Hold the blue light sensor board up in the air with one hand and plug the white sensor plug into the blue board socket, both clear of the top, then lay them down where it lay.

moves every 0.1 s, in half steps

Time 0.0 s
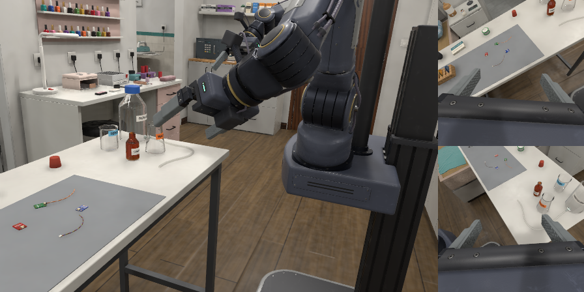C518 R508530539446567450435504576110e610458582 L487543403434561545572533561110e557461431

R502498501 L502498501500500500460
L497500501500496500460
L489502502503490499460
L478506502505482498460
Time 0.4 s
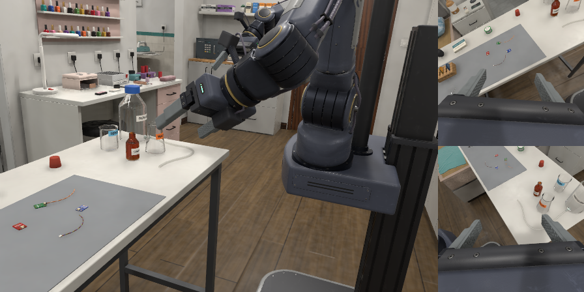C518 R508529539446567450435504576110e610458582 L485543403433561542569531565081e557460431

L467508503505476498460
L458510503506470496460
L454512502506466496460
L452512501508464497472
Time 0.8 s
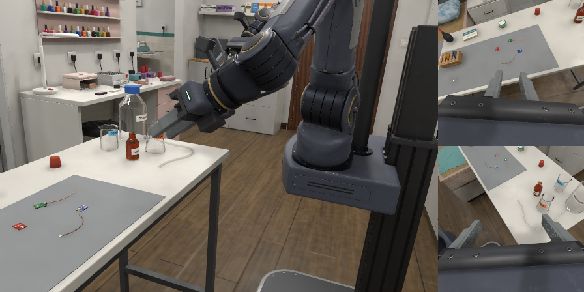C518 R508529539446567450435504576110e610458582 L475546403426561529553526581024e557460432

L452512501508464497500
L452514501508464497500
L452514501508462495500
L454516502508462495500
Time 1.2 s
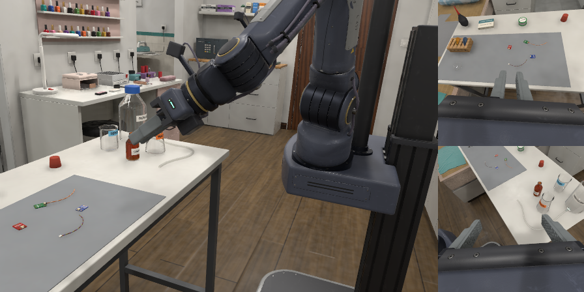C518 R508529539446567450435504576110e610458582 L464550403423562511529518594017e556460431

L454516504506464496500
L454518502506464496500
L455522500508464497500
R502500501 L463520501506470496500
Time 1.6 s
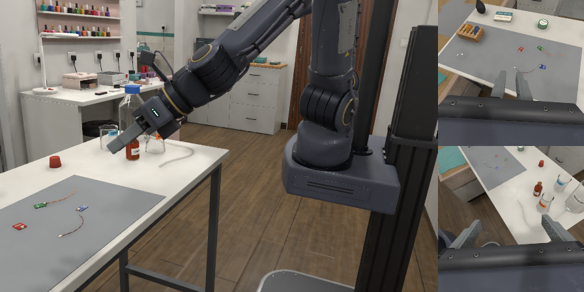C518 R508529539446567450435504576110e610458582 L454555404424565494503512599017e552463428

L474516501505478498500
L480510501503484499500
L485512501503484499500
L484514503503486499500e470504512
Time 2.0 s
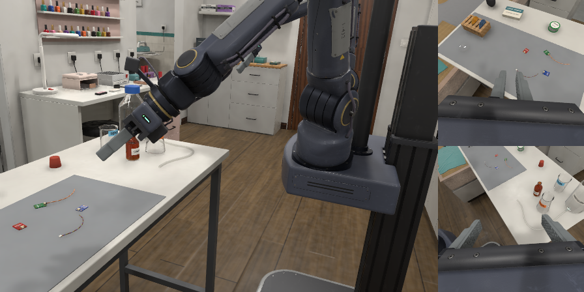C518 R508530539446567450435504576110e610458582 L449558404427567487491509599017e548465425

L485516501503486499500e456500531
L480516501503484499500e450500543
L480516501503482499500e452502542
L483514500503484499500e455504541
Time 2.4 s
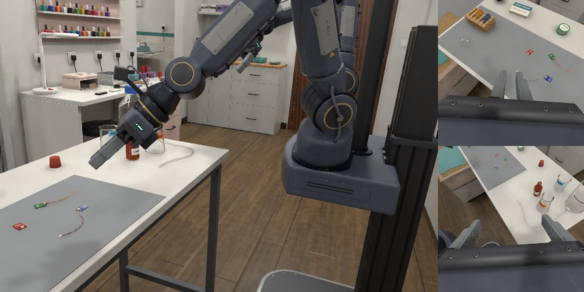C518 R508530539446567450435504576110e610459582 L444563404430568480479507597017e538466432

L481518499504482500500e446508546
L471534502505474498500e426520566
L461548502506466496500e407536582
L456554503508464497500e406550584
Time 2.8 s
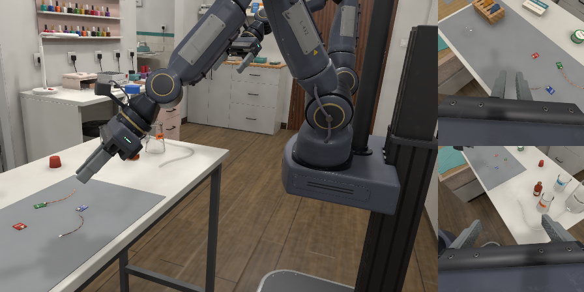C518 R508530539446567450435504576110e610458582 L437571404437571469459504591017e522470446

L458560503508464497500
L463562503506466496500
L466560504506468496500
L471550502506474496500e452552518
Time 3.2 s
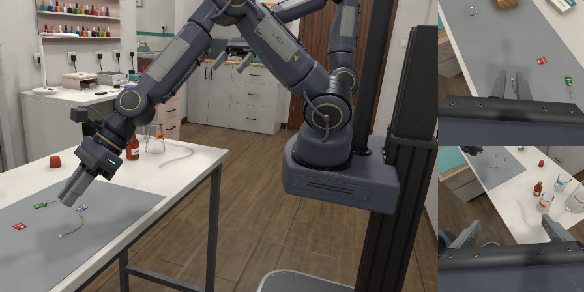C518 R508530539446567450435504576110e610459582 L428585405449575458438501578017e506483459

L478542502505478498500e464544504
L485530501503484499500e476532502
L490520503503490499500
L496508500
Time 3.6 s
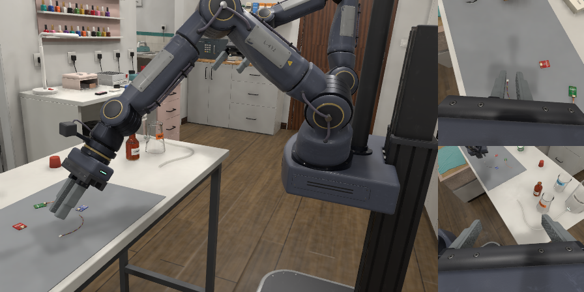C518 R508530539446567450435504576110e610458582 L424591405454577455430500571017e500491459

L500502500500498500500
hold
hold
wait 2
L504496501
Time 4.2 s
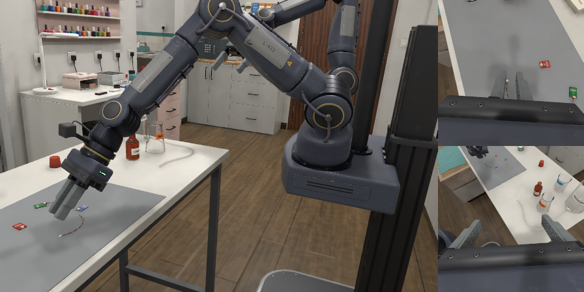C518 R508530539446567450435504576110e610458582 L424591405455577455430500571017e499491459

hold
L504496500
hold
hold
L502500501
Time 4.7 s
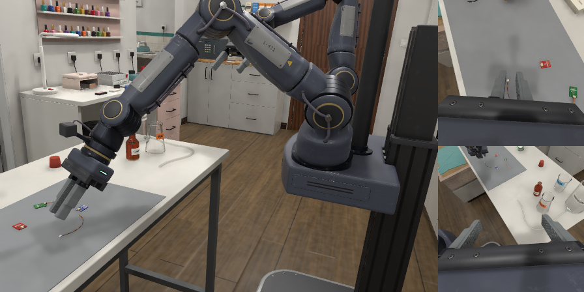C518 R508530539446567450435504576110e610458582 L425591405455577455430500571017e500491459

L503506499
L501514496
L500520494e490516492
L500524494e489518489
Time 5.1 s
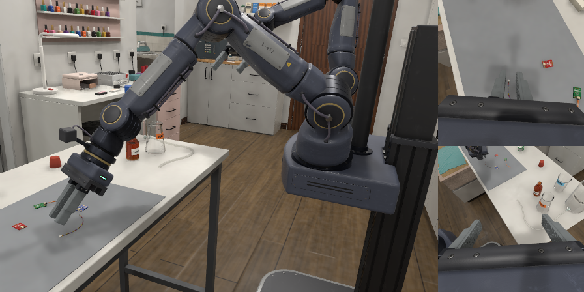C518 R508530539446567450435504576110e610458582 L424594404455577455430500571017e498493459

L501524496e489520494
L501522496e490518498
L503518499
L503516499
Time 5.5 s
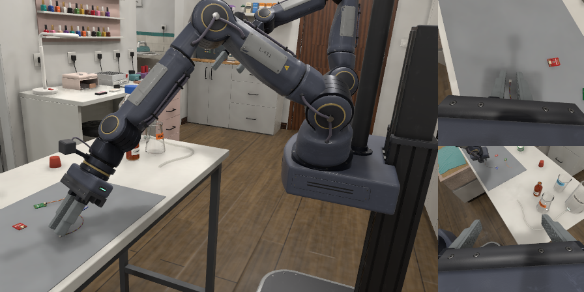C518 R508529539446567450435504576110e610458582 L424599403455577455430500571017e496497458

L502512501
L502508501
hold
hold
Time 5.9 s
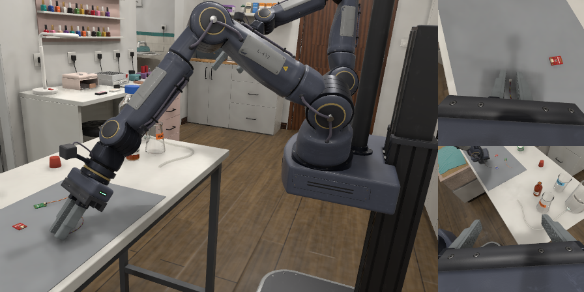C518 R508530539446567450435504576110e610458582 L424601403454577455430500571017e495499459

L502500501
L503498499500500500483
hold
hold
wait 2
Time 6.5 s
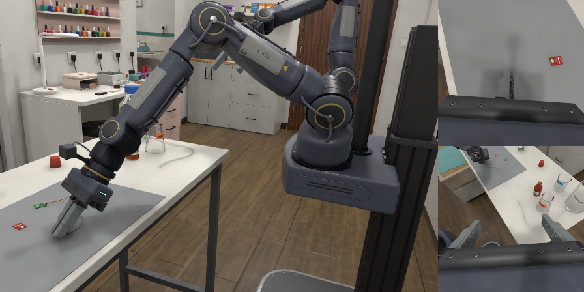C518 R508530539446567450435504576110e610458582 L424601403454577455430500571004e495498459

L502498501
L502496501
L502482501
L502462501
L502440501
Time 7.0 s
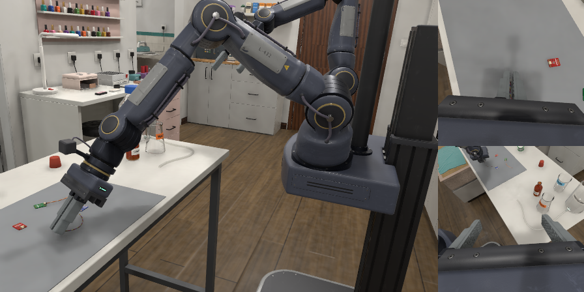C518 R508530539446567450435504576110e610458582 L424598403454577454430500571004e497495458

L503424503
L509412510
L519412524
L534430545500498500500
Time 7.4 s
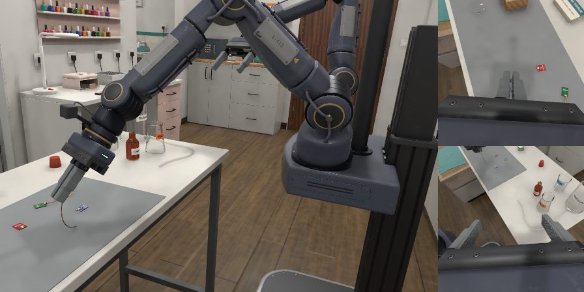C518 R508530539446567450435504576110e610458582 L426580406454577455430500571004e507482454

L549454563500496500500
L557476575500496500500
L562490579500496500500
L562496579500496500500e535480582
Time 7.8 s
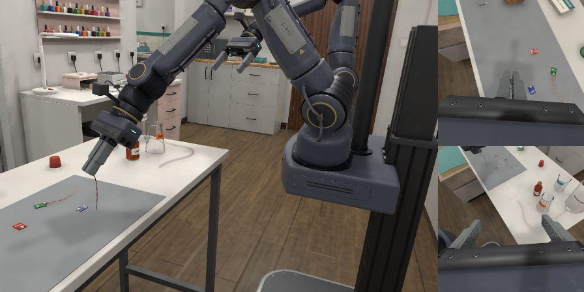C518 R508530539446567450435504576110e610458582 L438573421455577454428499569004e517473466

L561498581500496500500
L562498579498496499500
L563498577498496499500
L561500576
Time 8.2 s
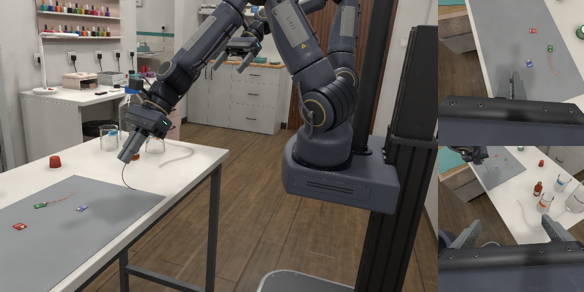C518 R508530539446567450435504576110e610458582 L451573439456576452426500568004e526470484

L562498579501496498500
L562498579501496498500
L560498578500496500500
L558500573500496500500
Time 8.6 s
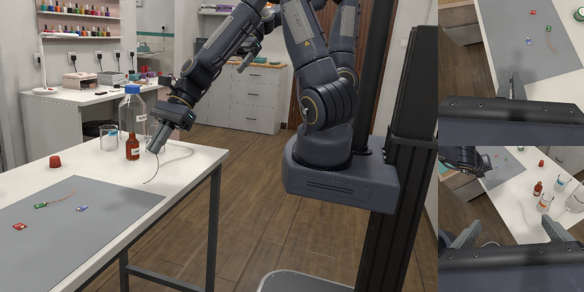C518 R508530539446567450435504576110e610458582 L465573456457576451425500566004e538467494

L554500567e547496533
L545498557
L537498548500498500500
L530500535
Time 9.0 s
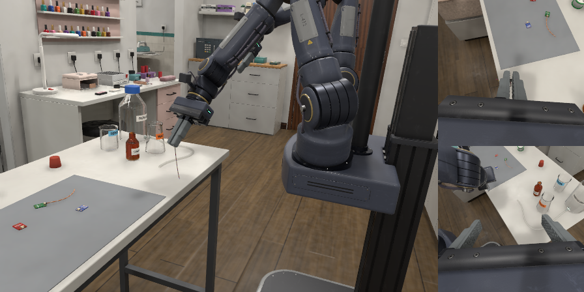C518 R508530539446567450435504576110e610458582 L475572470458576451424500565004e548466500

L519502522501498498500
L503508503
L487518484
L478526473
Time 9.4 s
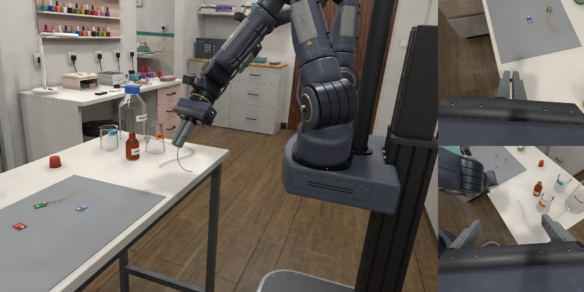C518 R508530539446567450435504576110e610458582 L476575471459577450423500564004e547467501

L476530467
L478532468
L478536468
L477538470
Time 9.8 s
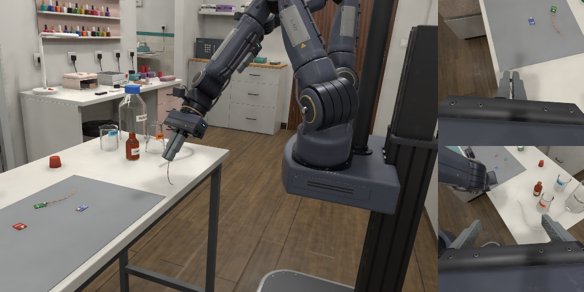C518 R508530539446567450435504576110e610458582 L470582464459577450423500564004e538474505

L478540473
L480538473
L480538473
L481540471
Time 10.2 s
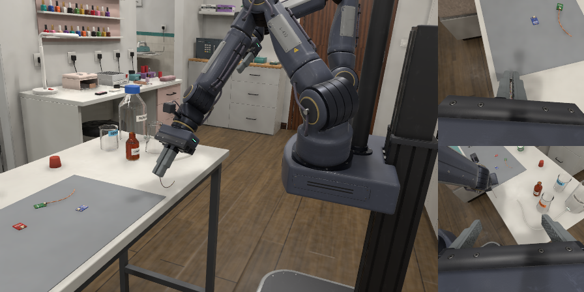C518 R508530539446567450435504576110e610458582 L465591458459577450423500564004e529482509

L479538471
L476532472
L478526473
L481518476
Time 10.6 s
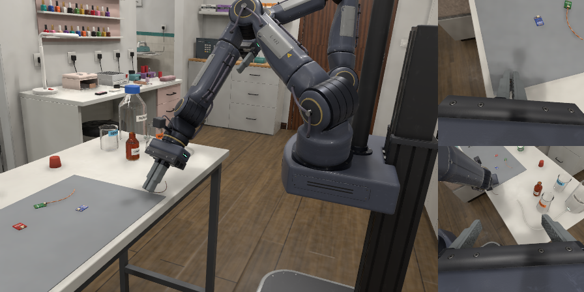C518 R508530539446567450435504576110e610458582 L460599452459577450423500564004e520491511

L485512477
L487508482
L492504486
L497502492
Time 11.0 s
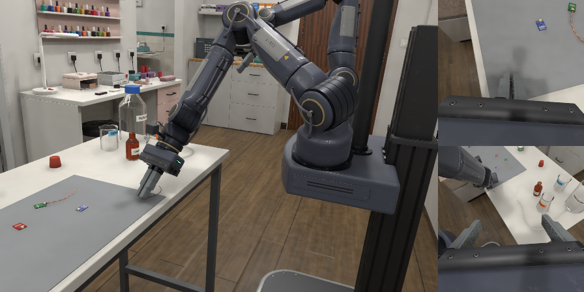C518 R508530539446567450435504576110e610458582 L457601448459577451423500564004e516494509

hold
hold
L500498500499500502511
hold
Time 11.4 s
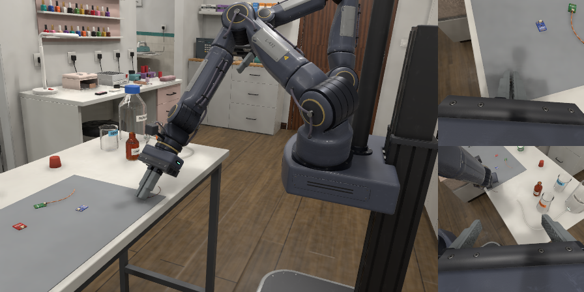C518 R508530539446567450435504576110e610458582 L456601448459576450423500564004e516495510

L503498499500500500500
hold
hold
hold
hold
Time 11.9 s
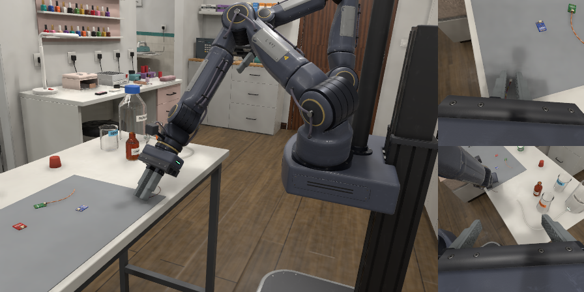C518 R508530539446567450435504576110e610458582 L456601448459576450423500564015e516495510

L502488501
L504474501
L505458504
L505448504
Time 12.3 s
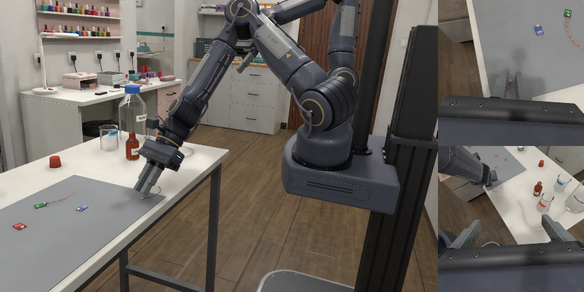C518 R508530539446567450435504576110e610458582 L457596449459576451423500564015e518489506

L506448502
L506454502
L504472501
hold
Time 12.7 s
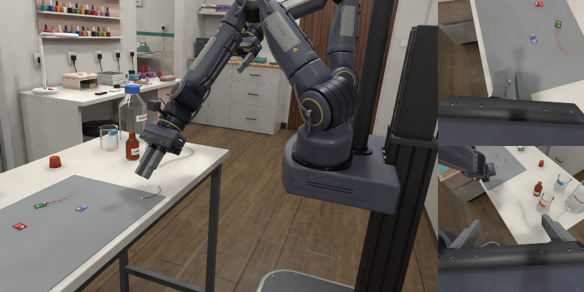C518 R508530539446567450435504576110e610458582 L458587449459577451423500564015e523479500

hold
hold
hold
L500498500
hold
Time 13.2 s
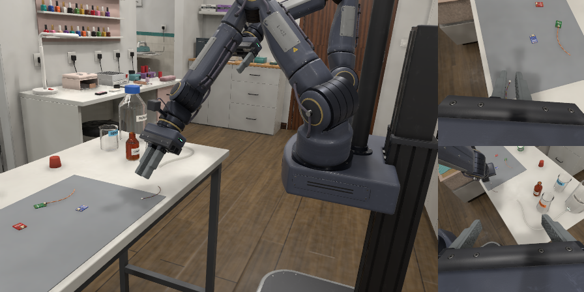C518 R508530539446567450435504576110e610458582 L458587449459576450423500564015e523479500

hold
L501500498
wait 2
R494504483499500502460 L497498497500498500514
R484510464499498502460 L491498495502496501500
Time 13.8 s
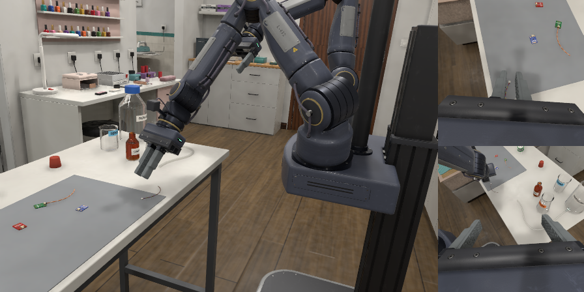C518 R507530538445567449435504576110e609458582 L457587449459576450423500564015e523479499

R470518444499496502460 L485500490502494501500
R462524430499496504500 L479502488501494498500
R455528415498496506500 L475502486501492498500
R453528410496496505460 L473500486502492501500
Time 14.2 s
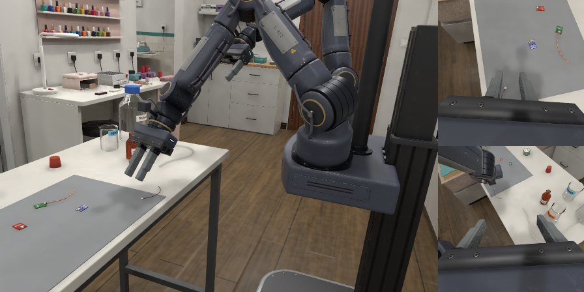C518 R499535523446565447432503574086e594459580 L452587447462577449420500560029e518480494

R451532404496494505460 L471500485502490501500
R448534406498494506460 L473500486503490499500
R450534406498496506460 L473500486503492499500
R452538407496496505473 L473500486502492501500
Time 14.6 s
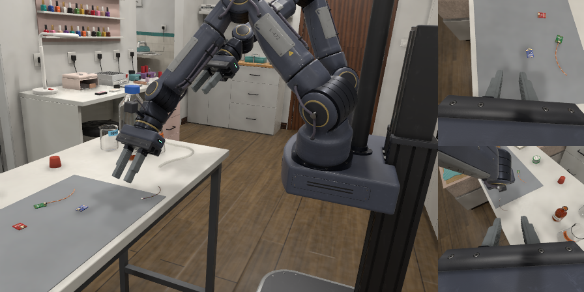C518 R487543502446563444429503571028e573463572 L446588443466578448416500554029e513481487

R454542412496494505500 L473500486500492500500
R453548414496494505500 L473500488501490498500e478518485
R455554417498496506500 L473502488503490499500e478518483
R458560420498496506500 L473502488502492501500e476516474
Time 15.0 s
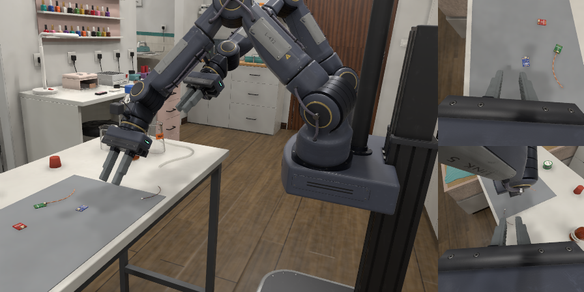C518 R476554483447560440427502568015e553473563 L439588441471579446412500548029e509484483

R459564422498496506500 L473502486500492500500e476516467
R459568427496496505500 L473502486501490498500
R461572428497496503500 L475502486503490499500
R463572435499496504500 L475504488502492501500e479520477
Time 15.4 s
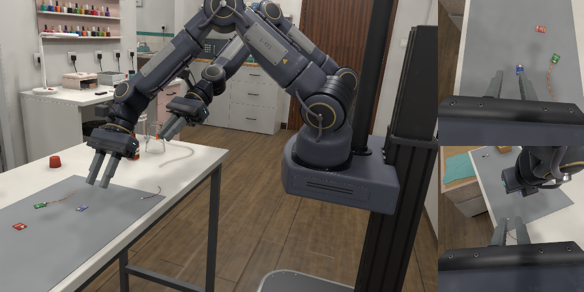C518 R467570466447558438424501565015e537490553 L433589437475580445409500541029e504488477

R468570439498496506500 L476504489502492501500e478522473
R470568444 L478504490500492500500e479524477
R473560453497498503500 L480502490500494500500e482522485
R479548460 L484500492502494501500
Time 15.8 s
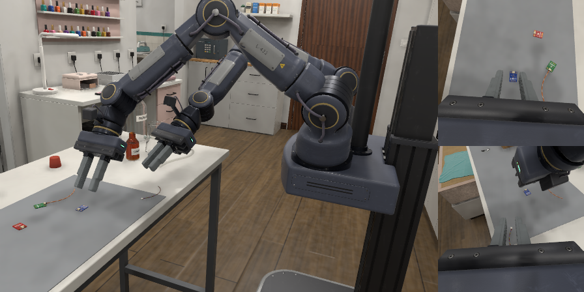C518 R460585453447556436423501563015e529508543 L427591435479580444407500536029e500492472

R484534475499498502500 L491500496
R490520481499498502500 L494500498500498500500
R495512490 L498498499e493508491
R501502498
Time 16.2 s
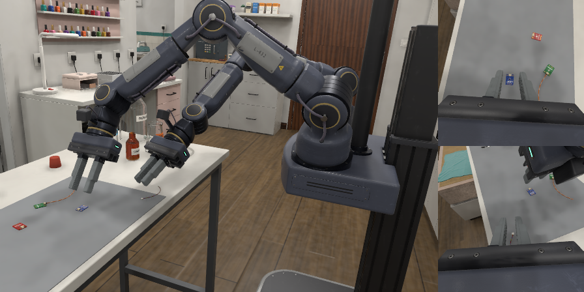C518 R457591448448555435422500563015e527515539 L425591434480581444406500534029e498494470

hold
hold
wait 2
R504496501
hold
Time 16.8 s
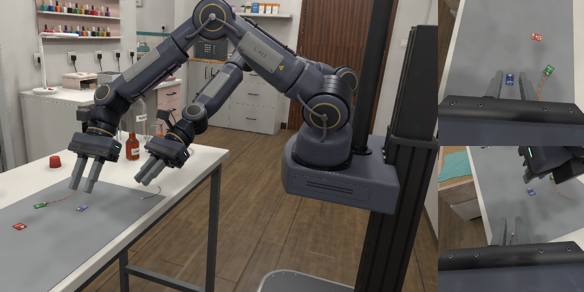C518 R457591448448555435422500563015e527515539 L425591434480581445406500534029e498494470

R504496501
hold
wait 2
R503510503 L504508501
R503522503 L502520501
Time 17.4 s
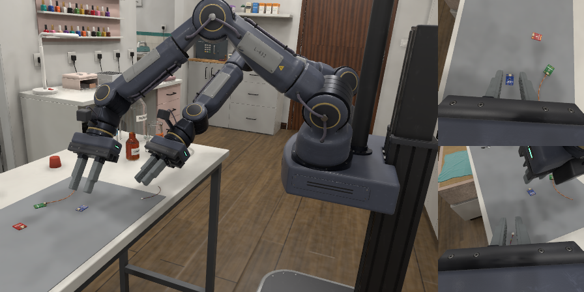C518 R457591449448555435422500563015e527516540 L425592434480581445406500534029e498495470

R503528503 L502528501
R503530503 L502530501
R504528501 L502528501
R503522503 L502522501
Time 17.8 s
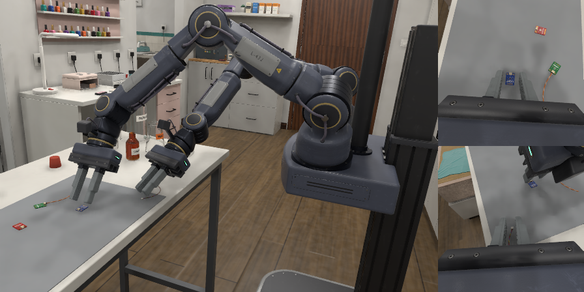C518 R457598449448555435422500563015e525522541 L425599434480581444406500534029e496499471

R503516503 L504516501
R502510501 L504510501
R502506501
hold
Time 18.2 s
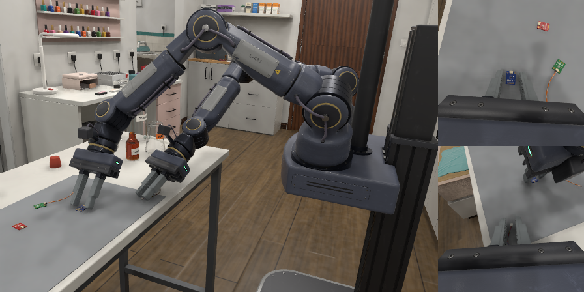C518 R457601449448555435422500563015e524525542 L425601434480581444406500534029e495501471

hold
R502498501 L501500498
R501498498500500500485 L501500498500500500471
hold
L501500498
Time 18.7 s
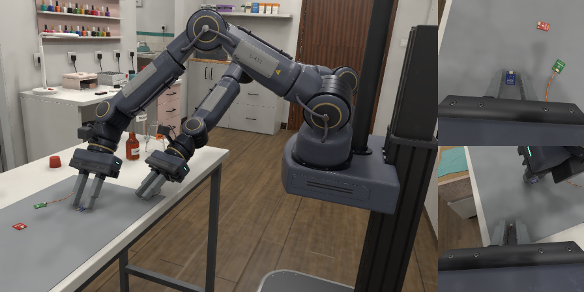C518 R457601449448555435422500563015e524525541 L425601434480581445406500534029e495501471

R502498501
hold
hold
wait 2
R502498501500500500510
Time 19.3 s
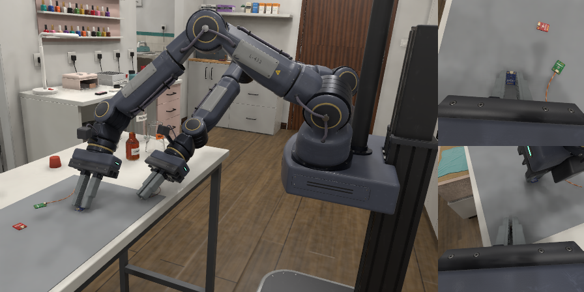C518 R457601449448555435422500563004e524525541 L425601433480581445406500534017e495501471

R502498501500500500509
hold
hold
hold
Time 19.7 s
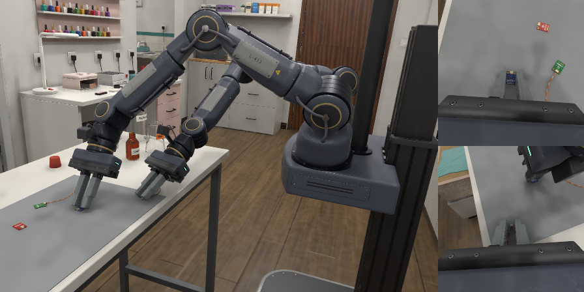C518 R457601449448555435422500563013e524525541 L425601433480581444406500534017e495501471

R504498501
hold
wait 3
R503498503499500502487
hold
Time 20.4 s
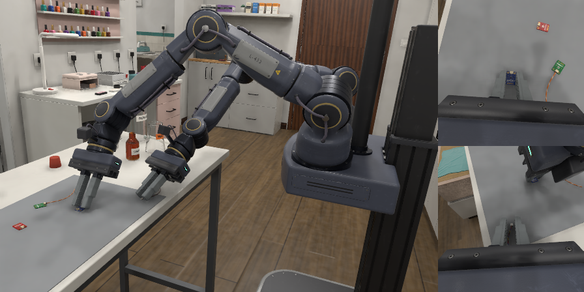C518 R457601449448554434422500562013e524525542 L425601433480581444406500534017e495501471

R501498503
hold
hold
hold
hold
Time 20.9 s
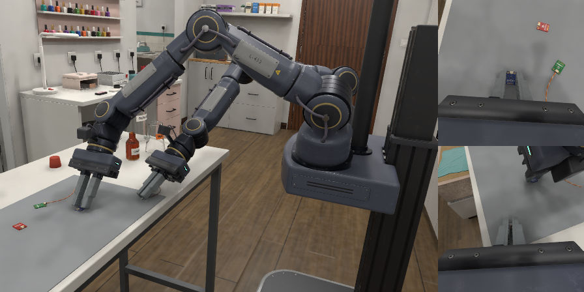C518 R457601449448554434422500562004e524526542 L425601433480581444406500534017e495501471

hold
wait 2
R502484501 L503484499
R504468501 L504468501
R505452508501498503500 L506456507507506505500
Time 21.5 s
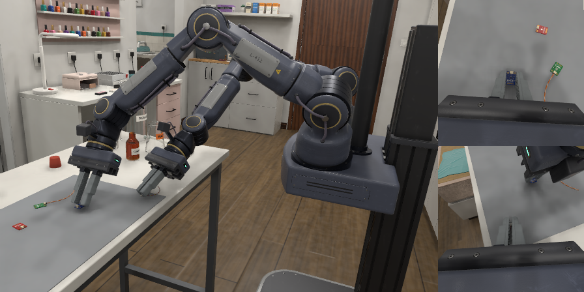C518 R457598449447554434422500563004e525522542 L425598433480581445406500534017e496499470

R509446516502492505500 L509458510515514510500
R512444530504486512500 L510462512521520512500
R515452544506480519500 L513468516525522514500
R516460553505478521500 L515472516525522514500
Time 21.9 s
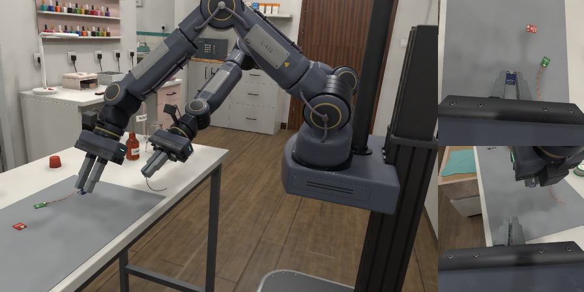C518 R459587455449552431417491555004e525515552 L427591435467585460412486545017e503486463

R519466552506478519500 L514474518525522514500
R518468549506478519500 L513476518525522514500
R518470549505476521500 L515476516527522512500
R519472552505476521500 L515476516527524512500
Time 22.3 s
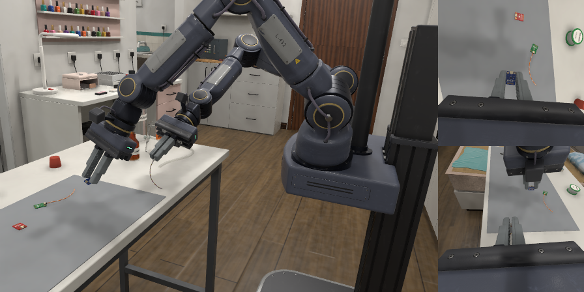C518 R463580466454547425411475539004e527515569 L430586439453587484422469555017e512478449

R519470552506478519500 L515476516527524514500
R520472550506478519500 L517476517525522514500
R517472551505478521500 L517474517525522514500
R518472549504478518500e519520563 L516474519525522514500
